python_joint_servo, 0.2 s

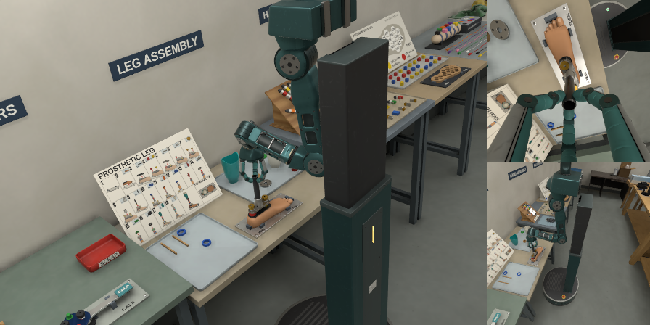R joints -19 -15 129 -38 -97 -118, 317 13 207, 3 1 -100, -61 79 -1, 15, tips 0 -15 151, 14 8 151, -13 8 151. Torso joints 804. Base. Camera -761 993 1119, 65 -57 -50, -71 -69 -14
arm.servo_j([-0.338, -0.255, 2.256, -0.661, -1.687, -2.066])
arm.gripper.move(0.015)
arm.move_thumb(0.000, -0.015, 0.151)
arm.move_index(0.014, 0.008, 0.151)
arm.move_middle(-0.013, 0.008, 0.151)
torso.move(0.804)
base.move(0.000, 0.000, 0.000)

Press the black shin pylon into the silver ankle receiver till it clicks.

arm.servo_j([-0.332, -0.257, 2.245, -0.656, -1.686, -2.071])
arm.gripper.move(0.020)
arm.move_thumb(0.000, 0.012, 0.134)
arm.move_index(-0.019, -0.011, 0.125)
arm.move_middle(0.020, -0.011, 0.124)
